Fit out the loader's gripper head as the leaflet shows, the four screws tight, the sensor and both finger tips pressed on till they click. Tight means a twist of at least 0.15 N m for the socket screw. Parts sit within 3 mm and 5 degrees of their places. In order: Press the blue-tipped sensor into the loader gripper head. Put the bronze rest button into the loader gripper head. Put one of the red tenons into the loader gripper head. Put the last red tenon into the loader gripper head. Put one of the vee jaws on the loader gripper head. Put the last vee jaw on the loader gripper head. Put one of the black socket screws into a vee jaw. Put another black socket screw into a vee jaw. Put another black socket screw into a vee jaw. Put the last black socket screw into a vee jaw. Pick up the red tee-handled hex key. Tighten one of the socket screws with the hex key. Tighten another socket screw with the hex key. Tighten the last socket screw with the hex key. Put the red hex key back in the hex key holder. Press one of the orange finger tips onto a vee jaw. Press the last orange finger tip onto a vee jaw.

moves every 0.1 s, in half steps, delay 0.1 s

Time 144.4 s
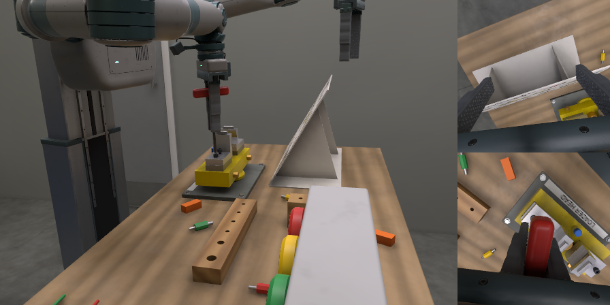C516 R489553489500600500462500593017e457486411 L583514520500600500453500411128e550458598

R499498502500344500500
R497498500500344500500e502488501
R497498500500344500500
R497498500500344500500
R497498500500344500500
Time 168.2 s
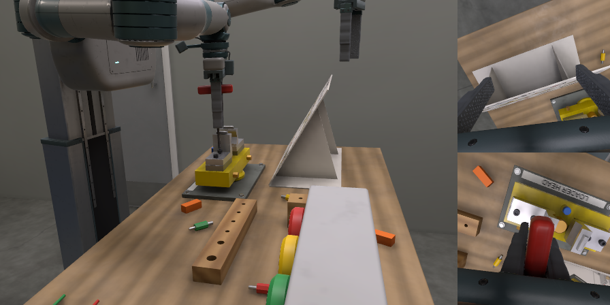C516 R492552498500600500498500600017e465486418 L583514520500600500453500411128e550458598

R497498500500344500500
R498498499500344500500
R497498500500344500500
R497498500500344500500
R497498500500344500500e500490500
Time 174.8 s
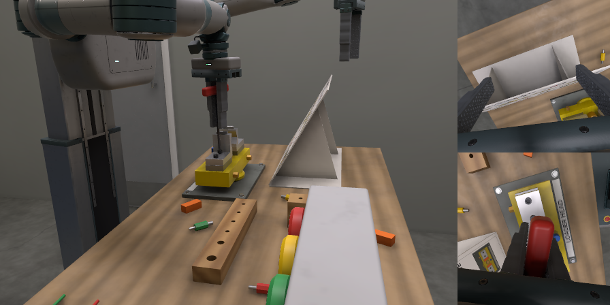C516 R492553498500600500412500547017e465483418 L583514520500600500453500411128e550457599

R498498499500344500500
R497498500500344500500
R497498500500344500500
R497498500500342500500e500488500
R497498500500342500500
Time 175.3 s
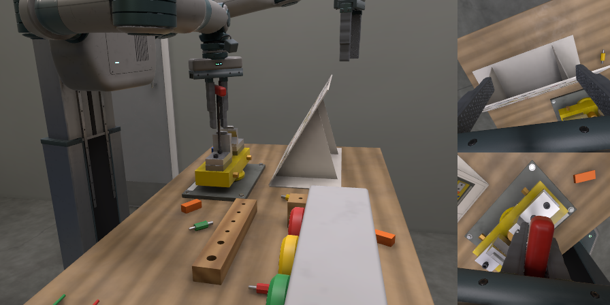C516 R492553498500600500416500446017e465481418 L583514520500600500453500411128e550458598

R497498500500344500500
R497498500500344500500
R497498500500344500500e500488500
R498498499500344500500
R498498499500344500500
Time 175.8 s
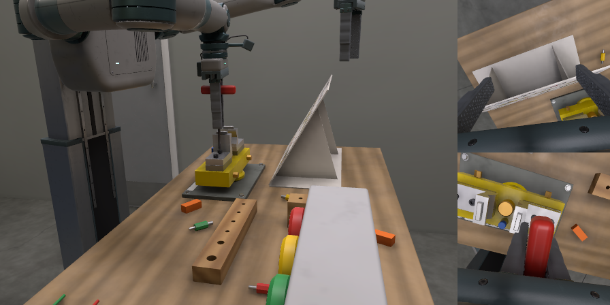C516 R492553498500600500495500400017e465480418 L583514520500600500453500411128e550458598

R497500500500346500500
R497504500500386500500
R497508500498440499500
R497510500498516499500
R497508500500580497500e498510499
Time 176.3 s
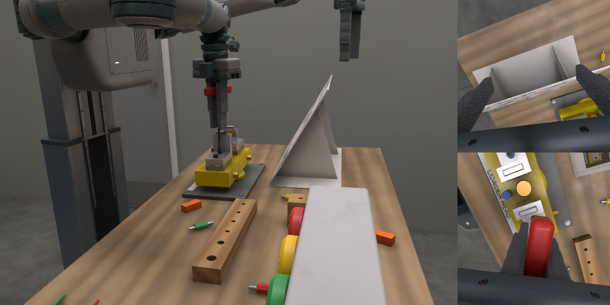C516 R492554498500600500574500433017e465479418 L583514520500600500453500411128e550458598

R497504500501624498500e497510498
R497502500501646498500
R497500500502652501500
R497500500502656501500
R497500500502656501500
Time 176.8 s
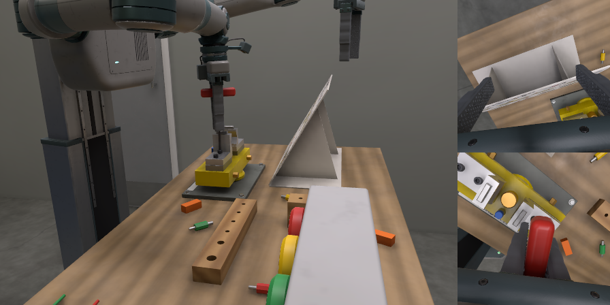C516 R492555498501600500500500400017e465481418 L583514520500600500453500411128e550458598

R497500500500656500500e498516499
R497500500500656500500
R497500500500658500500
R497500500500658500500e498512499
R497500500500658500500
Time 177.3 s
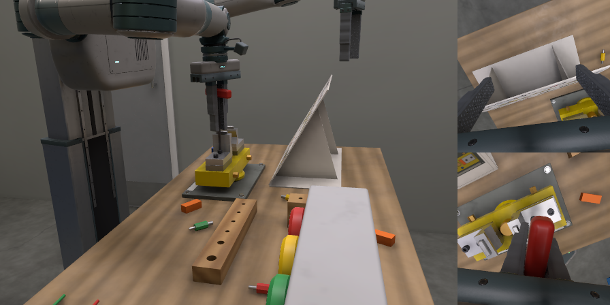C516 R492555498500600499418500442017e465484418 L583514520500600500453500411128e550457599

R497500500500656500500
R497500500500656500500
R497500500501656498500
R497500500501658498500e495514496
R497500500500658500500
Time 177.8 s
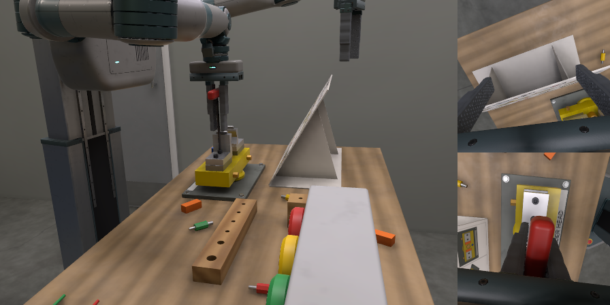C516 R492555498500600499410500543017e465486418 L583514520500600500453500411128e550458598

R497500500500658500500
R497500500500656500500
R497498500500656500500
R497498500500656500500
R497498500500658500500e497518500
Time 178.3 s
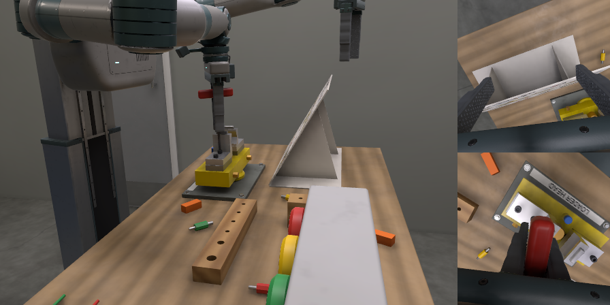C516 R492555498500600500494500600017e465489418 L583514520500600500453500411128e550458598

R497498500500658500500
R497498500500658500500
R497498500500656500500e497514500
R497498500500626500500
R497498500500580500500
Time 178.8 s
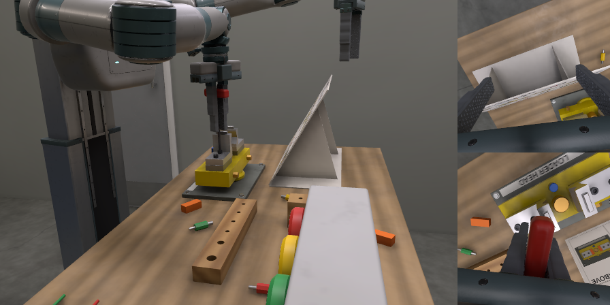C516 R492555498500600500584500554017e464493418 L583514520500600500453500411128e550458599

hold
R497498500500514500500
hold
hold
hold
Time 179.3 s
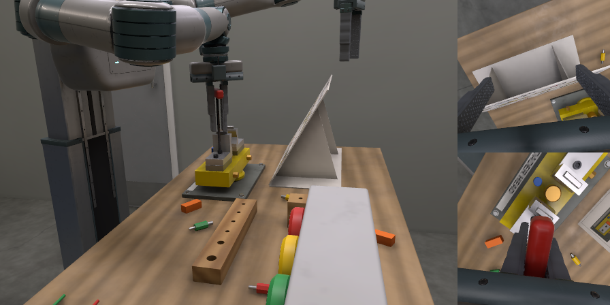C516 R492555498500600500598500521017e464493418 L583514520500600500453500411128e550458599

R497492500500492500500
R497484500500478500500e501478496
R497482500500440500500e504450495
R497486500500398500500e504446495
R497492500500368500500
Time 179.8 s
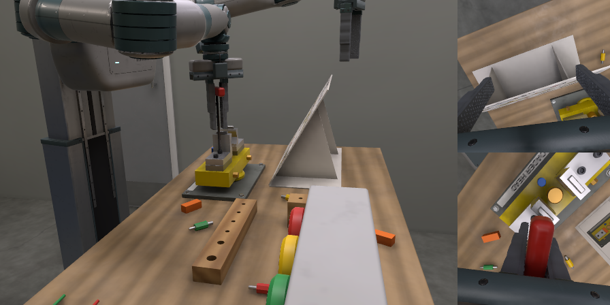C516 R492553498500600500593500538017e464491418 L583514520500600500453500411128e550458598

R497496500502352501500
R497498500503348500500
R497498500501344498500
R497498500501344498500e500486500
R497498500501344498500
